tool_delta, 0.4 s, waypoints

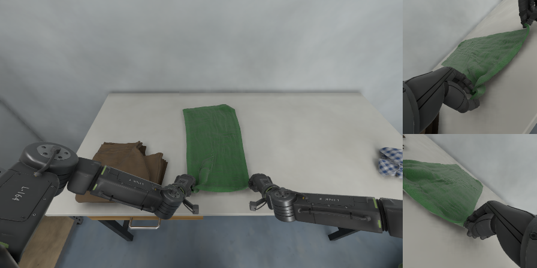R 197 675 312, -12 98 17, -6 -17 98, 0, tips 19 45 101, 18 53 108, 4 33 99, -11 38 102, -23 40 92. L -42 677 306, 10 99 12, -25 14 -96, 22, tips 13 -22 105, 18 -57 105, 3 -57 105, -10 -57 102, -23 -59 92. Base. Head 0 49. Camera 1500, 0 75 66, 100 0 0

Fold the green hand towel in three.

R500500500t500528478i497467484m500500500l500500500 L492514497497500513506t500504500i500496500m500496500r500496500l500496500 B500500500
